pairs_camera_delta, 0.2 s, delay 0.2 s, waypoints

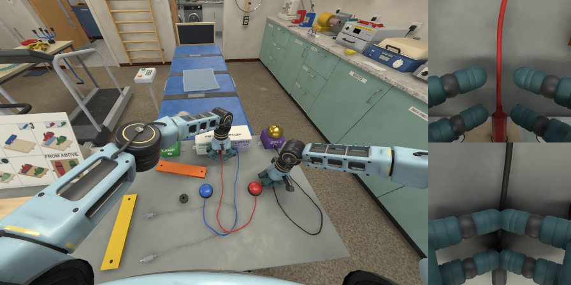R 250 179 639, -5 66 75, -98 9 -15, 0, tips 19 -5 109, 19 7 109, -19 6 106, -19 -7 106. L 32 77 679, 2 77 63, -100 7 -5, 18, tips 19 17 109, 19 -17 109, -19 -17 109, -19 17 109. Base. Camera 591, 0 -66 -75

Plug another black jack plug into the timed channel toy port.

R: position x=+0 y=-13 z=-15 rotation rx=-0.1 ry=+0.0 rz=+0.0 grip=+1 thumb thumb_x=+0 thumb_y=+10 thumb_z=-8 index index_x=+0 index_y=-16 index_z=-13 middle middle_x=+0 middle_y=-11 middle_z=-9 ring ring_x=+0 ring_y=+11 ring_z=-9 | L: position x=+1 y=-4 z=-6 grip=+1 thumb thumb_x=+0 thumb_y=+1 thumb_z=+0 index index_x=+0 index_y=-1 index_z=+0 middle middle_x=+0 middle_y=+0 middle_z=+0 ring ring_x=+0 ring_y=+0 ring_z=+0 | base forward=+0 left=+0 turn_left=+0.0
